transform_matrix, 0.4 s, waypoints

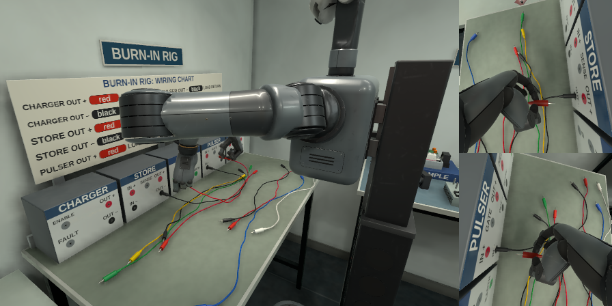R 507 -150 104, 38 45 -81, -36 -73 -58, 0, tips 17 34 107, 25 56 108, 6 45 63, -14 43 56. L 506 132 102, 40 -44 -80, 38 -72 58, 0, tips 15 -35 107, 25 -56 109, 6 -46 63, -14 -43 56. Base. Camera -53 717 495, 49 -80 -33, -85 -52 0
right matrix: 0.853 -0.357 0.381 0.507 -0.508 -0.735 0.449 -0.150 0.119 -0.577 -0.808 0.104; gripper: 0.000; thumb: 0.017 0.034 0.107; index: 0.025 0.056 0.108; middle: 0.006 0.045 0.063; ring: -0.014 0.043 0.056
left matrix: 0.837 0.377 0.396 0.506 0.534 -0.721 -0.442 0.132 0.119 0.582 -0.805 0.102; gripper: 0.000; thumb: 0.015 -0.035 0.107; index: 0.025 -0.056 0.109; middle: 0.006 -0.046 0.063; ring: -0.014 -0.043 0.056
base: 0.000 0.000 0.000

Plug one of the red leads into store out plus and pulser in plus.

right matrix: 0.853 -0.357 0.382 0.520 -0.509 -0.734 0.450 -0.147 0.120 -0.578 -0.807 0.095; thumb: 0.020 0.041 0.104; index: 0.024 0.048 0.104; ring: -0.013 0.043 0.056
left matrix: 0.852 0.351 0.389 0.517 0.510 -0.724 -0.465 0.130 0.118 0.594 -0.796 0.095; thumb: 0.018 -0.042 0.104; index: 0.024 -0.048 0.105; middle: 0.006 -0.045 0.064; ring: -0.013 -0.042 0.056
